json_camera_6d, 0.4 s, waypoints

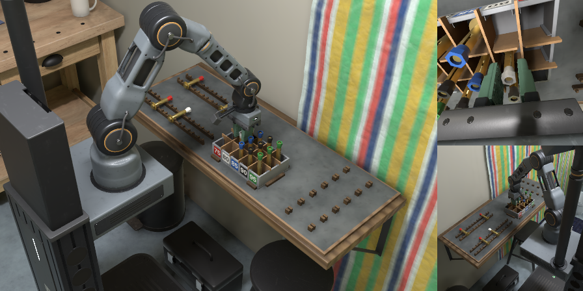R 75 -36 1769, -1 77 64, -66 -49 58, 23. Base. Camera 1216, 1 -76 -65
{"arm": {"position": [0.075, -0.036, 1.769], "rotation": [-0.753, 0.414, -0.511, -0.658, -0.486, 0.575], "gripper": 0.023}, "base": [0.000, 0.000, 0.000]}

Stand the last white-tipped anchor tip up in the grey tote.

{"arm": {"position": [0.069, -0.070, 1.751], "rotation": [-0.753, 0.413, -0.512, -0.658, -0.487, 0.575], "gripper": 0.023}, "base": [0.000, 0.000, 0.000]}
